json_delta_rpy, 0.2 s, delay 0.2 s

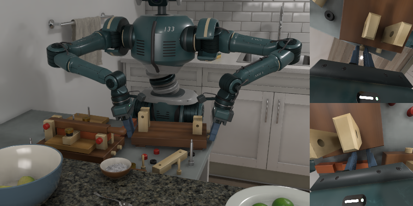R 399 -5 31, -5 24 -97, 98 19 0, 28. L 342 293 31, 6 -25 -97, -98 -20 -1, 13. Base. Camera 1507 474 543, -90 -31 -31, -32 95 -1

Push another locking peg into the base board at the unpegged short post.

{"right": {"position": {"x": -0.5, "y": 1.1, "z": 0.1}}, "left": {"position": {"x": 0.2, "y": -1.9, "z": -0.1}, "rotation": {"roll": -0.3, "pitch": -0.3, "yaw": -0.3}, "grip": 0.00}}
